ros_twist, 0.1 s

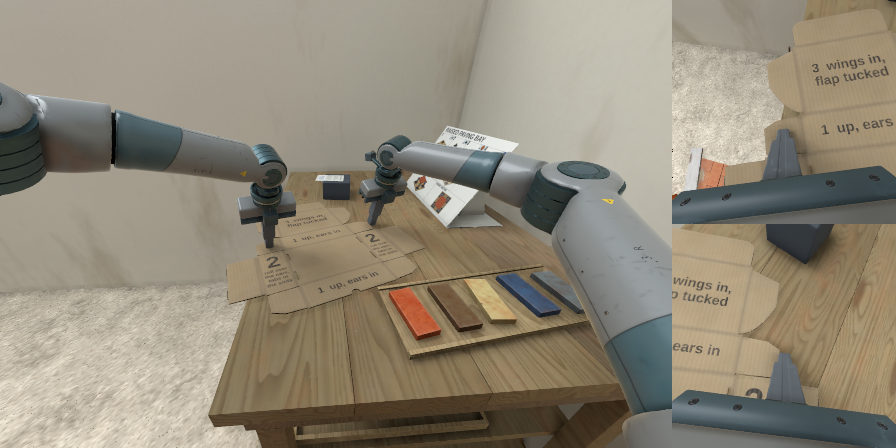R 824 -231 18, 37 6 -93, 25 -97 3, 0. L 735 94 18, 35 13 -93, 28 -96 -3, 0. Base. Head -8 28. Camera 145 -14 389, 87 -12 -48, -14 -99 0

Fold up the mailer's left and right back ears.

right_twist: {linear: {x: -0.003, y: 0.026, z: 0.089}, angular: {x: 0.14, y: 0.05, z: 0.03}}
right_gripper: {position: 0.000}
left_twist: {linear: {x: 0.001, y: -0.003, z: -0.001}, angular: {x: 0.00, y: 0.00, z: 0.00}}
left_gripper: {position: 0.000}
cmd_vel: {linear: {x: 0.000, y: 0.000}, angular: {z: 0.00}}
head: {pan: 0.00, tilt: 0.00}
